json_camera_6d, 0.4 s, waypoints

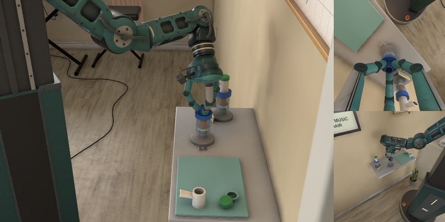R 103 -10 1233, 1 87 49, -23 -48 85, 16, tips 0 -17 152, 13 7 151, -15 9 152. Base. Camera 702, -1 -87 -49
{"arm": {"position": [0.103, -0.010, 1.233], "rotation": [-0.973, 0.122, -0.196, -0.231, -0.479, 0.847], "gripper": 0.016, "thumb": [0.000, -0.017, 0.152], "index": [0.013, 0.007, 0.151], "middle": [-0.015, 0.009, 0.152]}, "base": [0.000, 0.000, 0.000]}

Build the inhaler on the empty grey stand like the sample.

{"arm": {"position": [0.104, -0.010, 1.230], "rotation": [-0.967, -0.123, 0.224, 0.256, -0.476, 0.842], "gripper": 0.001, "thumb": [0.000, -0.005, 0.146], "index": [-0.001, -0.001, 0.143], "middle": [0.002, -0.001, 0.142]}, "base": [0.000, 0.000, -0.001]}
